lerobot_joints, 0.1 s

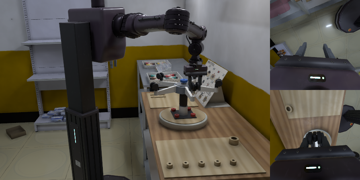R joints 67 106 -81 122 -76 -2 -120, 288 -457 284, 0 0 -100, -72 69 0, 37. L joints 103 55 -126 78 -66 12 -135, 520 417 252, 0 0 -100, -93 -37 0, 59. Torso joints 851. Base. Camera -868 -1112 693, 70 65 -30, 68 -74 -3
{"right_j1.pos": 67.0, "right_j2.pos": 105.8, "right_j3.pos": -80.5, "right_j4.pos": 121.8, "right_j5.pos": -75.7, "right_j6.pos": -1.5, "right_j7.pos": -119.9, "right_grip.pos": 34, "left_j1.pos": 103.1, "left_j2.pos": 55.4, "left_j3.pos": -126.1, "left_j4.pos": 77.9, "left_j5.pos": -66.4, "left_j6.pos": 12.2, "left_j7.pos": -135.4, "left_grip.pos": 54, "t1.pos": 850.8, "forward.pos": 0.0, "left.pos": 0.0, "turn_left.pos": 0.0}

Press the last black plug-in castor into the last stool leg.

{"right_j1.pos": 66.9, "right_j2.pos": 105.8, "right_j3.pos": -80.5, "right_j4.pos": 121.8, "right_j5.pos": -75.7, "right_j6.pos": -1.5, "right_j7.pos": -119.9, "right_grip.pos": 1, "left_j1.pos": 103.1, "left_j2.pos": 55.4, "left_j3.pos": -126.1, "left_j4.pos": 78.0, "left_j5.pos": -66.4, "left_j6.pos": 12.2, "left_j7.pos": -135.4, "left_grip.pos": 54, "t1.pos": 850.8, "forward.pos": 0.0, "left.pos": 0.0, "turn_left.pos": 0.0}
